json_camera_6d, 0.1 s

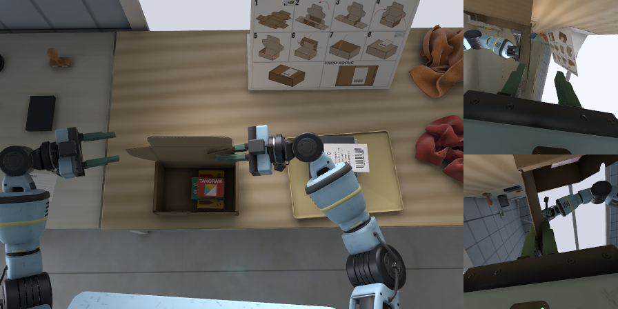R -26 0 909, -97 9 23, 2 96 -27, 8. L -291 -18 910, 96 -16 24, -21 -95 22, 50. Base. Camera 1023, 0 -27 -96
{"right": {"position": [-0.026, 0.000, 0.909], "rotation": [0.246, 0.255, 0.935, 0.022, 0.963, -0.268], "gripper": 0.008}, "left": {"position": [-0.291, -0.018, 0.910], "rotation": [-0.197, 0.263, 0.945, -0.213, -0.952, 0.220], "gripper": 0.050}, "base": [0.000, 0.000, 0.000]}

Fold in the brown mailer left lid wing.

{"right": {"position": [-0.026, -0.001, 0.909], "rotation": [0.246, 0.255, 0.935, 0.021, 0.963, -0.268], "gripper": 0.000}, "left": {"position": [-0.262, -0.041, 0.917], "rotation": [-0.145, 0.313, 0.939, -0.256, -0.928, 0.270], "gripper": 0.051}, "base": [0.000, 0.000, 0.000]}
